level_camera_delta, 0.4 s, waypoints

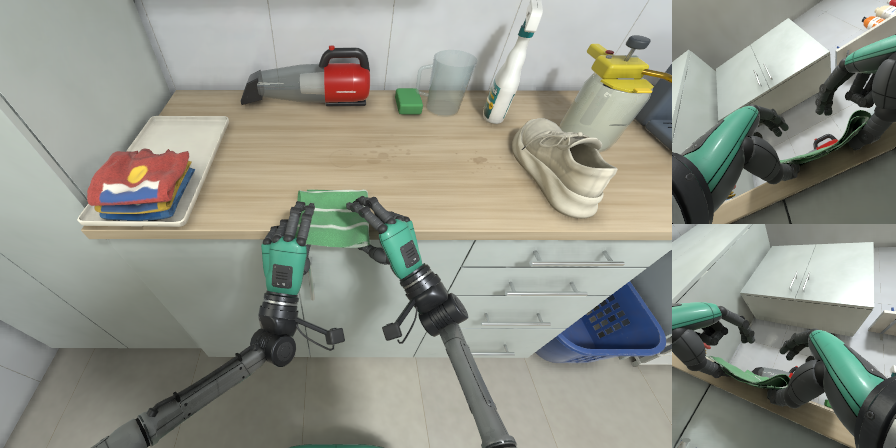R 39 461 401, -65 24 72, -6 -96 27, 58, tips 15 11 125, 23 85 126, 6 82 125, -10 40 66, -21 39 60. L -55 458 397, 18 13 98, -1 99 -13, 54, tips 15 -14 124, 24 -84 125, 7 -81 125, -10 -40 66, -21 -39 59. Base. Head 0 46. Camera 1371, 0 76 65, 100 0 0

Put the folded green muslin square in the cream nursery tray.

R500504500500500500489t500505500i500493500m500493500r501500500l500500500 L500504500499498500491t500495499i500507500m500506500r500500500l501500500 B499500500 E502500
